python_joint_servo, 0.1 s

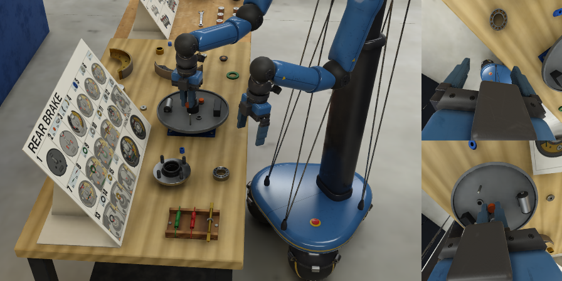R joints -22 35 65 0 -100 -24, 601 -10 979, 1 0 -100, 71 -70 1, 16. L joints 5 9 109 0 -110 0, 501 253 997, 14 1 -99, 8 -100 0, 94. Torso joints 791. Base. Camera 1182 1395 2038, -33 -70 -63, -90 44 -1
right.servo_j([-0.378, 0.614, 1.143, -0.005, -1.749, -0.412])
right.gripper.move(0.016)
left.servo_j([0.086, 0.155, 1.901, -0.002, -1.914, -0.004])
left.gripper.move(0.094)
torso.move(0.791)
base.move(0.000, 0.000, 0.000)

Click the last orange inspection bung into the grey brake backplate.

right.servo_j([-0.421, 0.561, 1.208, 0.000, -1.767, -0.367])
right.gripper.move(0.000)
left.servo_j([0.086, 0.156, 1.899, -0.002, -1.913, -0.003])
